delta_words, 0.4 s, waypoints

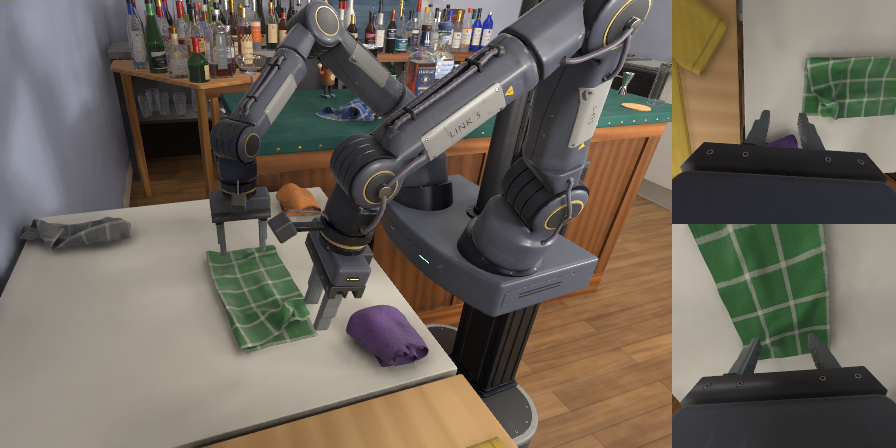R -168 483 751, 0 100 0, -96 0 -28, 67. L -8 408 479, -23 97 5, -31 -12 94, 40. Base. Camera 1301, 2 49 87, 100 -4 0

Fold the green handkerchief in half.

R left 3 up 18 near 5 cw 3 close 9 L left 21 down 1 away 69 tipnear 9 ccw 6 tipleft 4 close 3
